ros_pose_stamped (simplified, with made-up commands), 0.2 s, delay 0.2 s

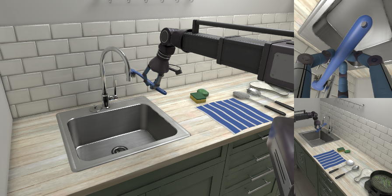R 533 643 1109, 13 37 -92, -92 38 2, 20, tips 0 -25 147, 12 9 144, -12 7 144. Camera -398 361 1483, 87 28 -41, 31 -95 0
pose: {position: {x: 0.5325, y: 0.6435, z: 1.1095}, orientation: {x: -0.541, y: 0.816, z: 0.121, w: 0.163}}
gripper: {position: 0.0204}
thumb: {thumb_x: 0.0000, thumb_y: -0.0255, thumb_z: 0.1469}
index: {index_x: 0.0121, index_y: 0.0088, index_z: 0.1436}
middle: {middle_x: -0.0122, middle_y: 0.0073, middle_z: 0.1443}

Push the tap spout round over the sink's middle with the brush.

pose: {position: {x: 0.4811, y: 0.6648, z: 1.1102}, orientation: {x: -0.498, y: 0.843, z: 0.117, w: 0.170}}
gripper: {position: 0.0054}
thumb: {thumb_x: 0.0000, thumb_y: -0.0030, thumb_z: 0.1361}
index: {index_x: 0.0134, index_y: -0.0029, index_z: 0.1411}
middle: {middle_x: -0.0084, middle_y: -0.0065, middle_z: 0.1390}
